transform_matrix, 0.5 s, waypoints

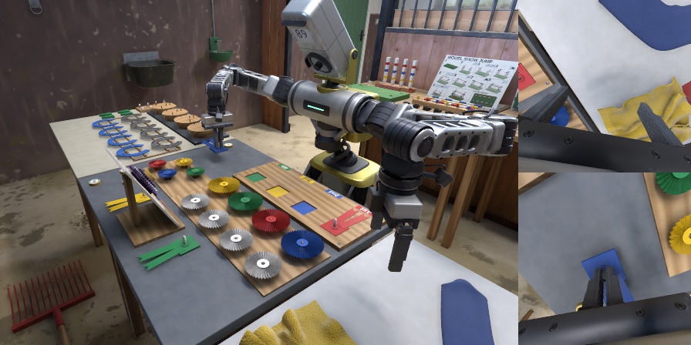R 316 -304 67, 0 0 -100, 98 -20 0, 6. L 410 480 142, 0 0 -100, 64 77 0, 110. Base. Camera 893 721 537, -54 -71 -45, -80 60 0
right matrix: 0.201 0.980 0.003 0.316 0.980 -0.201 0.003 -0.304 0.004 0.003 -1.000 0.067; gripper: 0.006
left matrix: -0.766 0.642 -0.003 0.410 0.642 0.766 0.001 0.480 0.003 -0.002 -1.000 0.142; gripper: 0.110
base: 0.000 0.000 0.000

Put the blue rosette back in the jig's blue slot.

right matrix: 0.562 0.827 -0.002 0.314 0.827 -0.562 0.001 -0.185 0.000 -0.002 -1.000 0.097; gripper: 0.000
left matrix: -0.766 0.642 -0.003 0.410 0.642 0.766 0.000 0.480 0.003 -0.002 -1.000 0.142
